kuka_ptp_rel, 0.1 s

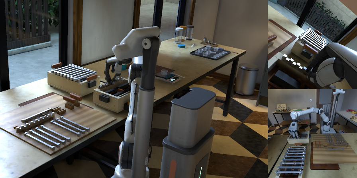R joints 58 35 59 19 78 -88, 575 -519 119, 14 3 -99, 99 -2 14, 2, tips 22 55 176, 34 78 179, 9 78 178, -14 60 80, -31 60 73. Torso joints 237. Base. Camera -575 1061 867, 49 -79 -38, -83 -55 8

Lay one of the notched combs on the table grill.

PTP_REL {A1 0.07, A2 0.15, A3 -0.36, A4 -0.13, A5 0.27, A6 0.01}
GRIP(4.1)
SET_thumb({thumb_x 0.0, thumb_y -1.1, thumb_z 0.2})
SET_index({index_x 0.0, index_y 1.2, index_z 0.1})
SET_middle({middle_x -0.2, middle_y 1.1, middle_z 0.1})
